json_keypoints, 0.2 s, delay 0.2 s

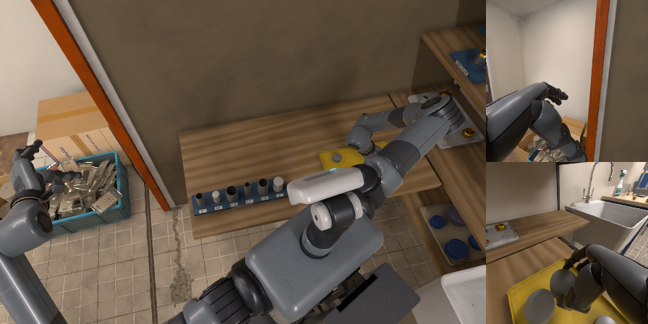R 200 -625 84, 14 -51 -85, -99 -14 -8, 28, tips 12 16 123, 26 78 125, 6 44 68, -13 40 60. L 564 373 572, 51 -53 -67, -86 -37 -36, 96, tips 17 13 122, 29 -106 123, 6 -107 125, -18 -107 121. Camera -19 228 1208, 42 -29 -86, -59 -80 -2
{"right": {"points": [182.5, -563.8, 185.9, 223.6, -621.8, 86.3, 175.8, -628.7, 82.4], "thumb": [12.4, 15.9, 123.4], "index": [26.3, 77.6, 124.8], "middle": [5.6, 44.1, 67.9], "ring": [-13.3, 40.5, 59.9]}, "left": {"points": [503.1, 436.7, 652.5, 514.7, 351.1, 551.0, 614.2, 394.1, 592.4], "thumb": [16.9, 12.6, 122.0], "index": [29.1, -106.0, 123.5], "middle": [5.6, -106.9, 124.6], "ring": [-18.0, -107.0, 121.0]}}

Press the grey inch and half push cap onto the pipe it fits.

{"right": {"points": [243.0, -492.3, 184.6, 295.6, -561.6, 100.2, 263.3, -573.5, 96.9], "thumb": [21.5, 43.1, 117.6], "index": [24.3, 48.5, 116.8], "middle": [5.6, 44.1, 63.9], "ring": [-13.3, 41.5, 56.9]}, "left": {"points": [504.8, 436.3, 652.0, 516.3, 350.7, 550.4, 615.8, 393.7, 591.7]}}
